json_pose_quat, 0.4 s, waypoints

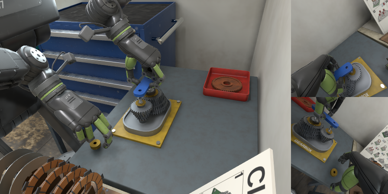R 353 -121 40, 0 -1 -100, 100 0 0, 73, tips 15 2 125, 23 91 125, 6 91 125, -10 40 66, -21 39 59. L 443 30 114, 0 0 -100, -100 0 0, 15, tips 17 -26 107, 18 -66 108, 6 -45 63, -10 -42 56, -22 -42 51. Base. Camera 653 -393 410, -37 73 -57, 91 40 -8
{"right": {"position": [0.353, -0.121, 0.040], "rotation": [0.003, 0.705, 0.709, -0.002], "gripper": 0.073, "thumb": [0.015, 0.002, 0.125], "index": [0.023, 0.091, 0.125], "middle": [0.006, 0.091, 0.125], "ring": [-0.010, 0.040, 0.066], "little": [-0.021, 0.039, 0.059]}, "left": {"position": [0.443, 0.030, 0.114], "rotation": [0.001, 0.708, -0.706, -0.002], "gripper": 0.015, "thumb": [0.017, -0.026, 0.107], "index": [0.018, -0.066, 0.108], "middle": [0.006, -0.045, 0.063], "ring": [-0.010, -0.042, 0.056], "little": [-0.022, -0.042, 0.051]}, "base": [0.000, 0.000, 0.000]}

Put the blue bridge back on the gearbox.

{"right": {"position": [0.353, -0.120, 0.041], "rotation": [0.004, 0.705, 0.709, -0.002], "gripper": 0.074, "thumb": [0.015, 0.003, 0.125], "little": [-0.021, 0.039, 0.058]}, "left": {"position": [0.442, 0.029, 0.111], "rotation": [0.002, 0.708, -0.707, -0.001], "gripper": 0.000, "thumb": [0.016, -0.029, 0.105], "index": [0.019, -0.058, 0.105], "little": [-0.021, -0.042, 0.051]}}
